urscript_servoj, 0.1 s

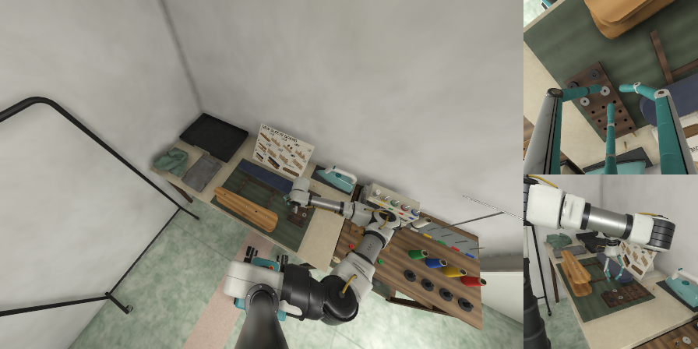R joints 73 40 -99 121 69 -81 69, 458 -94 913, 0 0 -100, 97 25 0, 40, tips 0 -27 199, 23 13 200, -22 13 200. Torso joints 485. Base. Camera 42 8 1993, 48 12 -87, 23 -97 0
servoj([1.2793, 0.6950, -1.7266, 2.1049, 1.1957, -1.4060, 1.2037])
rq_move(197)
set_thumb([0.000, -0.027, 0.199])
set_index([0.023, 0.013, 0.200])
set_middle([-0.022, 0.013, 0.200])
set_torso([0.485])
set_base([0.000, 0.000, 0.0000])

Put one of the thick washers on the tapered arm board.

servoj([1.2216, 0.7276, -1.7674, 2.0477, 1.1261, -1.3324, 1.0685])
rq_move(196)
set_middle([-0.023, 0.014, 0.200])
set_base([0.000, 0.000, -0.0002])
